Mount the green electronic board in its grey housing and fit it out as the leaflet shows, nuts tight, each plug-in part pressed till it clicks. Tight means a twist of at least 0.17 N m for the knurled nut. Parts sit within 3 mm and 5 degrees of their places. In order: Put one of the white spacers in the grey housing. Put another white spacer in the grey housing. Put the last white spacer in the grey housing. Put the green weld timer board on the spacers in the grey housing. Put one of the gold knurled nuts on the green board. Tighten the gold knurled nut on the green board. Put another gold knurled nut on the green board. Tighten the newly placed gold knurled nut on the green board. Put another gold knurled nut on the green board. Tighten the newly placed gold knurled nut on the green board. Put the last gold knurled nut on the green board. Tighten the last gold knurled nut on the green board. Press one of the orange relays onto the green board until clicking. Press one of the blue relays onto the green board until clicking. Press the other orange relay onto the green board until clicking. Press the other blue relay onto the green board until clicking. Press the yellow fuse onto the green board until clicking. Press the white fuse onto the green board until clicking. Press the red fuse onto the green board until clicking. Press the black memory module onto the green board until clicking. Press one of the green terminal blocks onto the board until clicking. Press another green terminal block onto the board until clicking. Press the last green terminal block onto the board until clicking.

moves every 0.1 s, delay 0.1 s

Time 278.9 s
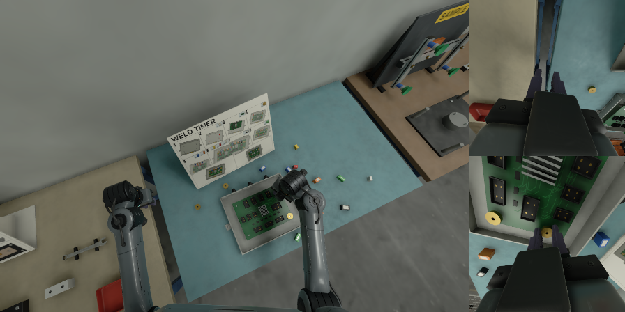C568 R550708288500600500422500563022e556651202 L415697277500600500594500534022e444648191

R499500500500554500500
R499500500500554500500
R499500500500555500500
R499500500500554500500
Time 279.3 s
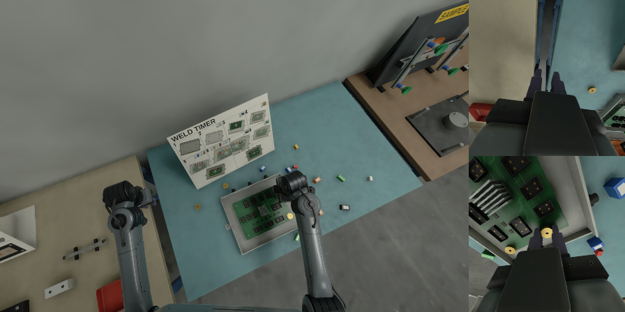C568 R550708288500600500504500600022e559651199 L415697277500600500594500534022e444648191

R499500500500554500500
R499500500500554500500
R499500500500554500500
R499500500500554500500
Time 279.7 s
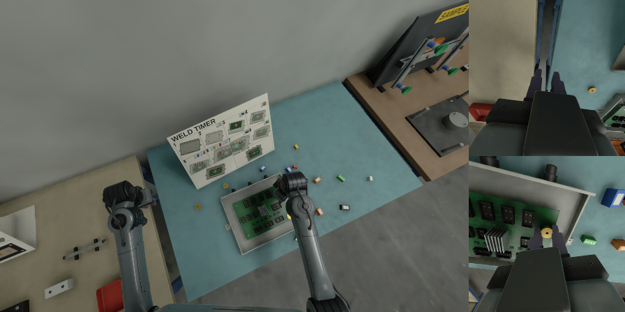C568 R550708288500600500577500564022e562651198 L415697277500600500594500534022e444648191

R499500500500554500500
R499500500500554500500
R499500500500554500500
R499500500500554500500
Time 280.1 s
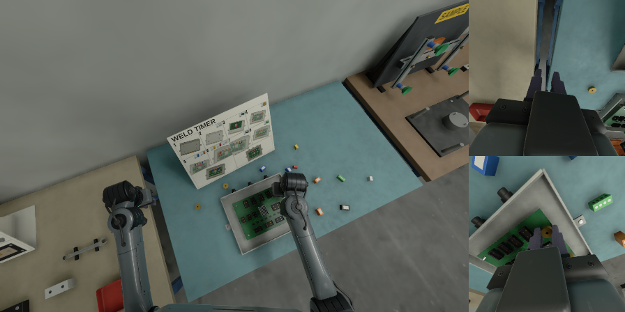C568 R550708288500600500599500486022e565651199 L415697277500600500594500534022e444648191

R499500500500554500500e507501511
R499500500500553500500
R499500500500553500500
R499500500500554500500
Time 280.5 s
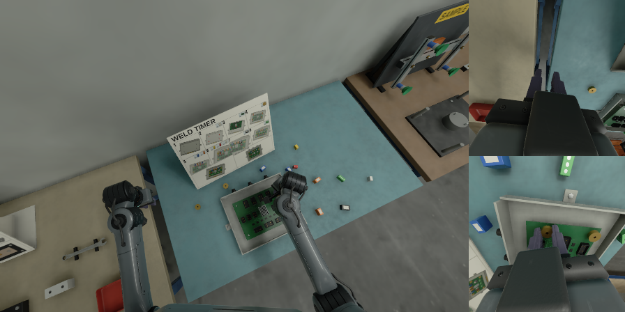C568 R550708288500600500557500418022e568651203 L415697277500600500594500534022e444648191

R499500500500554500500
R499500500500554500500
R499500500500554500500
R499500500500554501500e500499505
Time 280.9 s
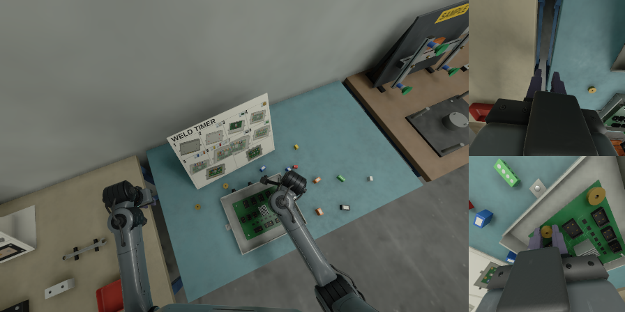C568 R550708288501600500477500403022e570650208 L415697277500600500594500534022e444648191

R499500500500554501500e498500499
R499500500500554500500e499500499
R499500500500554500500e500500499
R499500500500554500500e500500500
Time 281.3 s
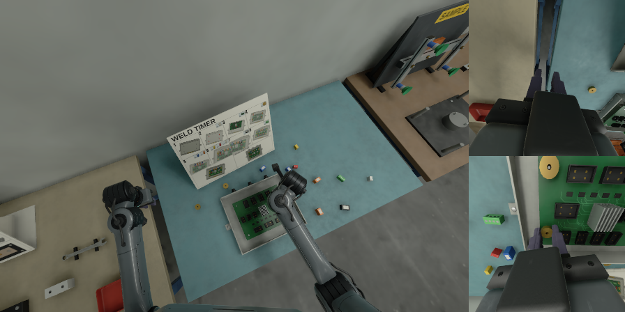C568 R550708288500600500412500452022e570650210 L415697277500600500594500534022e444648191

R499500500500553500500e501500502
R499500500500550500515e501499502
R499500500500531500509
R499500500500511500500
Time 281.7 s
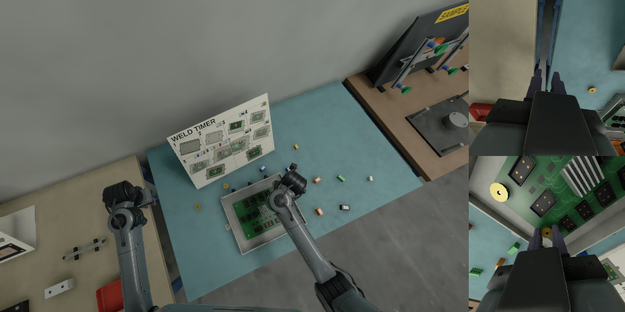C568 R550708288500600500403500525022e570650210 L415697277500600500594500534022e444648191

hold
hold
hold
R501499500500496500500
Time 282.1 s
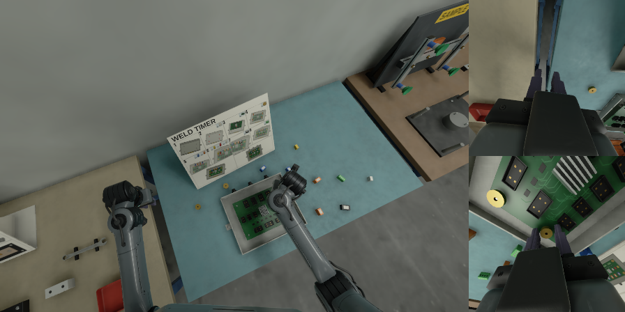C568 R550708288500600500404500529031e570650211 L415697277500600500594500534022e444648191

R501499500500477500500
R500499500500456500500
R500499499500447500500
R500499500500446500500
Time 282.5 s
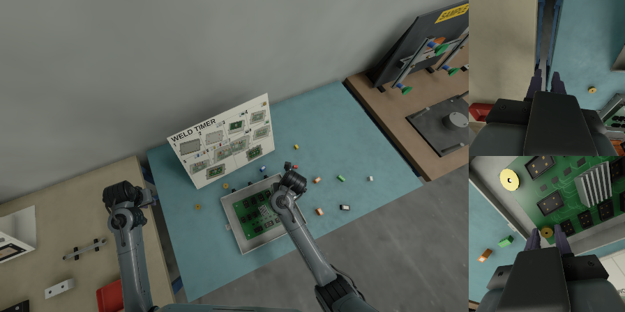C568 R550708288500600500400500494031e570650208 L415697277500600500594500534022e444648191

R500500500500446500500
R500500501500446501500
R500500500500446501500
R500500500501447500500
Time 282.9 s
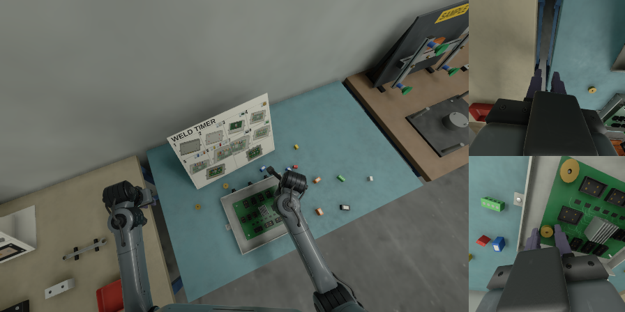C568 R550707288500600499446499416031e568651204 L415697277500600500594500534022e444648191

R500500499501447500500
R500500500500446500500
R500500500500446500500
R500500500500446500500
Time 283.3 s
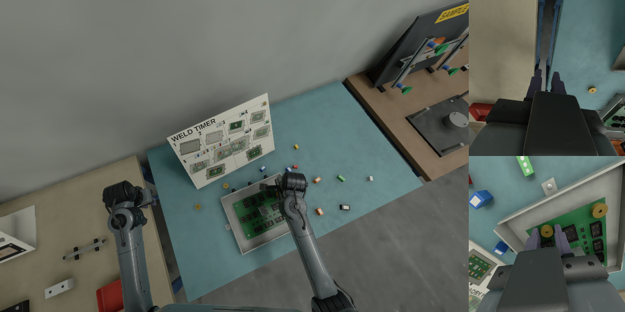C568 R550707288500600500525500403031e566651200 L415697277500600500594500534022e444648191

R500500500500446500500
R500500500500447500500
R500500500500447500500
R500500500500447500500
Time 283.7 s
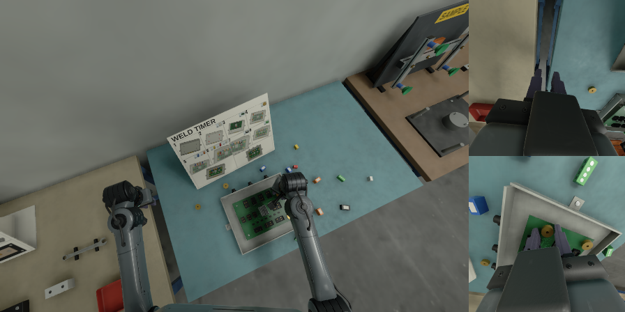C568 R550707288500600500589500454031e563651198 L415697277500600500594500534022e444648191

R500500500499446500500
R500500500499446500500
R500500501500447500500
R500500500500446500500
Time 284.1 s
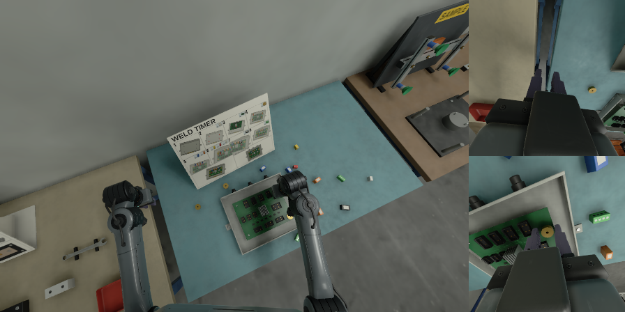C568 R550707288500600500597500524031e560651198 L415697277500600500594500534022e444648191

R500500500500446500500
R500500500500447500500
R500500500500446500500
R500500500500446500500e488500512
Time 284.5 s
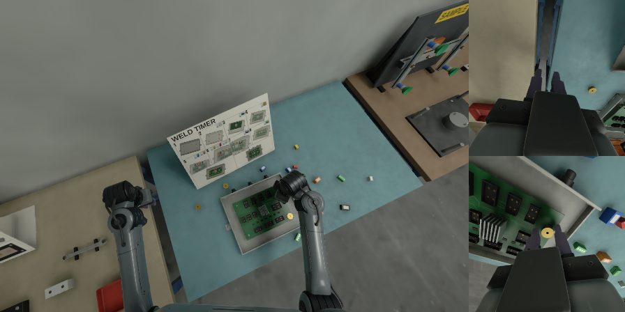C568 R550707288500600500538500593031e557651200 L415697277500600500594500534022e444648191

R500500500499447500500
R500500501499447500500
R500500500500446500500
R500500500500446500500e498499504
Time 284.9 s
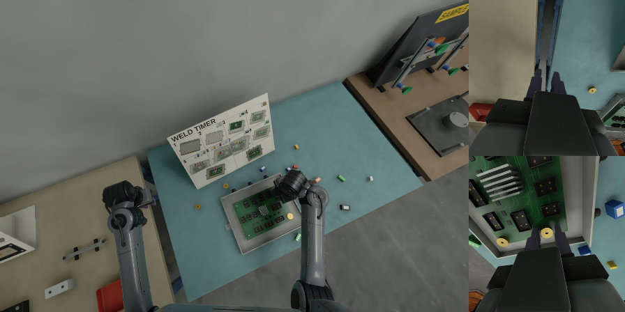C568 R550707288500600500457500590031e552650206 L415697277500600500594500534022e444648191

R500500500500447500500e500499500
R500500499500446500500e500500500
R499500500500446500500e500500500
R500500500500446500500e500500500
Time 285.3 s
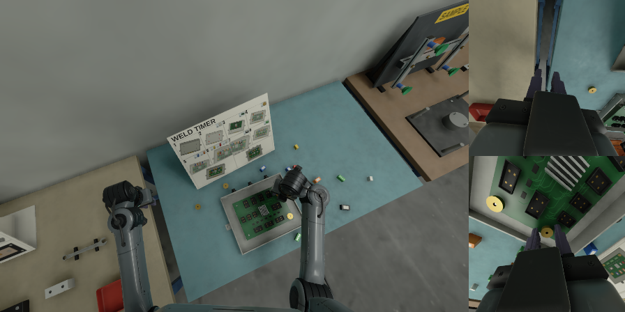C568 R550707288500600500404500530031e552650207 L415697277500600500594500534022e444648191

R500500500500446500500e500500501
R500501500500450500500
R500501500500469500500e499500502
hold
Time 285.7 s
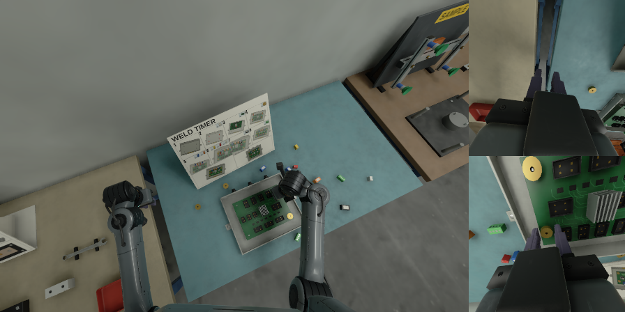C568 R550708288500600500410500456031e551650208 L415697277500600500594500534022e444648191

R500500500500499500500
hold
hold
hold
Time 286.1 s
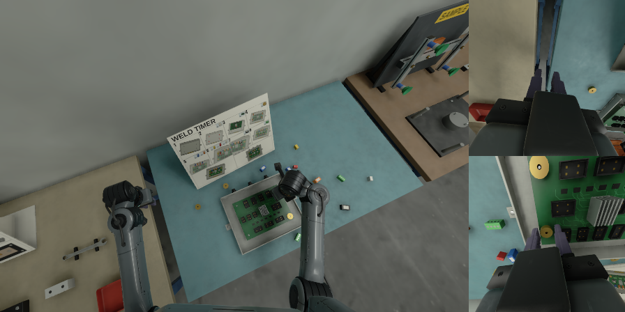C568 R550708288500600500412500452031e551650208 L415697277500600500594500534022e444648191

R501500499500500500482
hold
R500500500
hold
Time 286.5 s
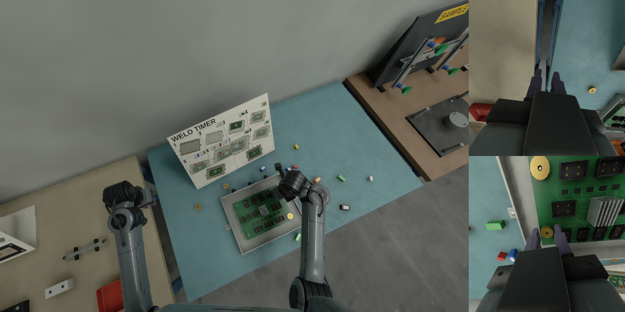C568 R550708288500600500412500452024e551650208 L415697277500600500594500534022e444648191

hold
hold
R499500500500512500500
R499500500500534500500
R499500500500549500500
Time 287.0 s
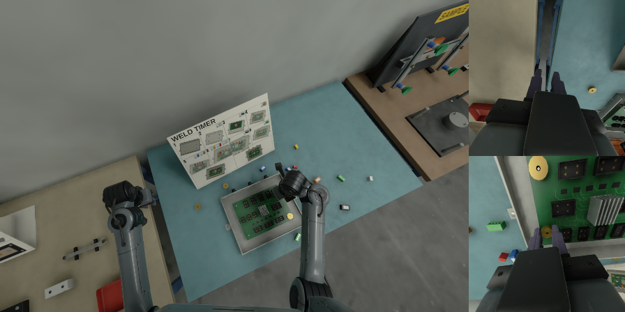C568 R550708288500600500409500459022e552650207 L415697277500600500594500534022e444648191

R499500500500553500500
R499500500500553500500
R499500500500553500500
R499500500500553500500
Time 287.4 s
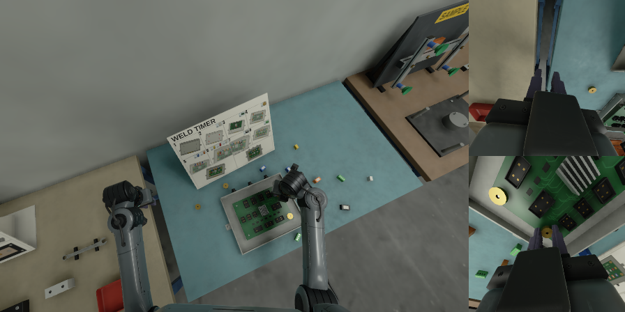C568 R550708288500600500406500535022e555651203 L415697277500600500594500534022e444648191

R499500500500553500500
R499500500500553500500
R499500500500553500500
R500500500500553500500
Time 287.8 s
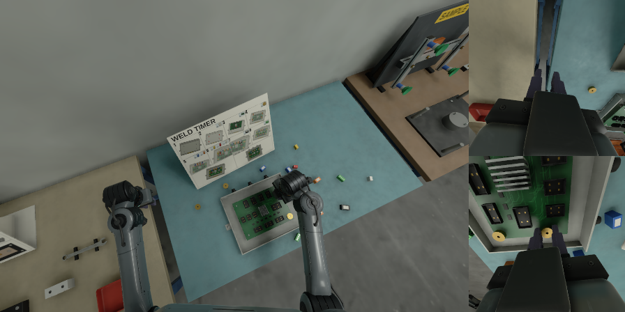C568 R550708288500600500462500592022e558651200 L415697277500600500594500534022e444648191

R500500500500554500500
R500500500500553500500
R499500500500553500500
R499500500500553500500
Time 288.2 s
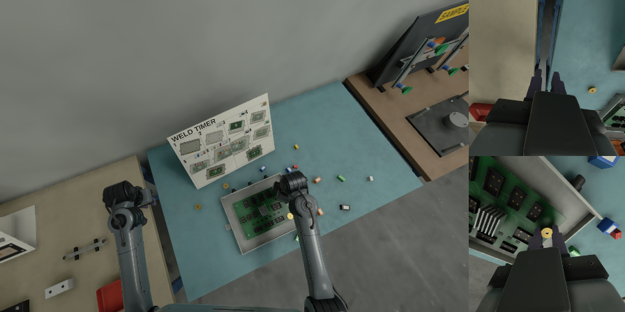C568 R550708288500600500542500591022e561651198 L415697277500600500594500534022e444648191

R499500500500553500500
R499500500500553500500
R499500500500553500500
R499500500500553500500
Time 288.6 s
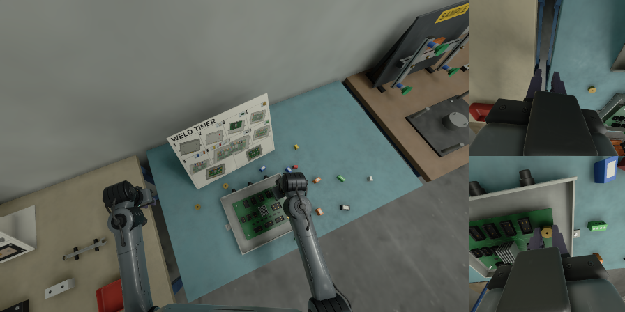C568 R550708288500600500595500531022e564651198 L415697277500600500594500534022e444648191

R499500500500553500500
R499500500500553500500
R499500500500553500500
R499500500500553500500
